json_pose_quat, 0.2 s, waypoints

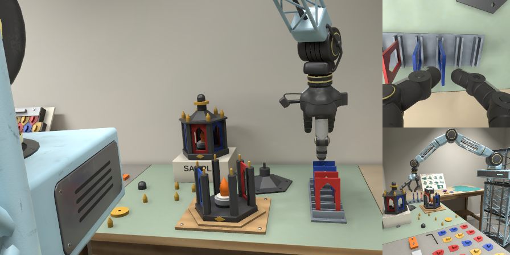R 783 -463 141, 12 -3 -99, 98 -16 13, 13, tips 0 -19 176, 30 124 157, 0 17 178, -30 124 157. Camera -205 -253 423, 97 13 -20, 12 -99 -8
{"arm": {"position": [0.783, -0.463, 0.141], "rotation": [0.051, 0.761, 0.646, 0.038], "gripper": 0.013, "thumb": [0.000, -0.019, 0.176], "index": [0.030, 0.124, 0.157], "middle": [0.000, 0.017, 0.178], "ring": [-0.030, 0.124, 0.157]}}

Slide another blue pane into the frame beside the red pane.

{"arm": {"position": [0.782, -0.463, 0.135], "middle": [0.000, 0.016, 0.178]}}
